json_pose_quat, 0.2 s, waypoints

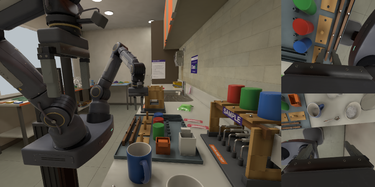R 260 -385 304, 0 0 -100, 0 -100 0, 110. L 354 53 123, 0 1 -100, -99 -17 0, 24. Base. Camera 467 -680 341, -13 98 -18, 99 13 -3
{"right": {"position": [0.260, -0.385, 0.304], "rotation": [0.000, 1.000, 0.000, -0.001], "gripper": 0.110}, "left": {"position": [0.354, 0.053, 0.123], "rotation": [0.002, -0.763, 0.646, 0.002], "gripper": 0.024}, "base": [0.000, 0.000, 0.000]}

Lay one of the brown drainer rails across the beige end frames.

{"right": {"position": [0.260, -0.384, 0.304]}, "left": {"position": [0.346, 0.008, 0.099], "rotation": [-0.002, -0.713, 0.701, 0.000]}}
